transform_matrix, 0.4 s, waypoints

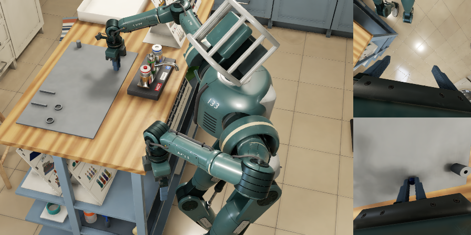R 345 -615 27, 0 0 -100, -53 -85 0, 15. L 343 237 257, 0 0 -100, 0 100 0, 110. Base. Camera 529 1164 1485, -18 -68 -71, -97 25 0
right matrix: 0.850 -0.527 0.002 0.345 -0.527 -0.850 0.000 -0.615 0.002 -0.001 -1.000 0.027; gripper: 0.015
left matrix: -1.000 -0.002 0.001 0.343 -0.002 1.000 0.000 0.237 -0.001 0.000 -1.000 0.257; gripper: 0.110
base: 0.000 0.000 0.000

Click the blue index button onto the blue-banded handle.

right matrix: 0.850 -0.528 0.003 0.345 -0.528 -0.850 0.000 -0.614 0.003 -0.002 -1.000 0.036; gripper: 0.000
